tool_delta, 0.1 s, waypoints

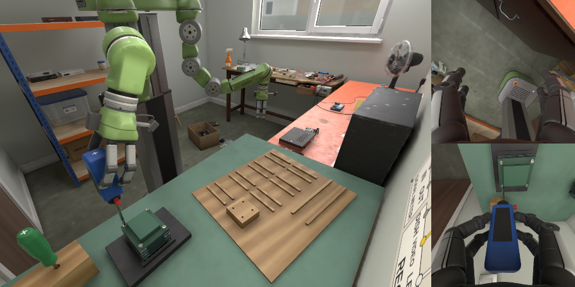R -239 282 323, -30 89 -33, 72 -1 -69, 35, tips 19 -26 145, 18 25 145, -18 26 146, -18 -26 146. L 269 528 1193, -1 100 0, -15 0 -99, 126, tips 18 74 147, 18 -74 147, -18 -74 147, -18 74 147. Base. Camera 1378, -2 54 84, 100 3 0

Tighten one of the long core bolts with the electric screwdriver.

R502499507501500500485t500523492i500468486m500467486r500532486 L500500499500500500500 B499500499
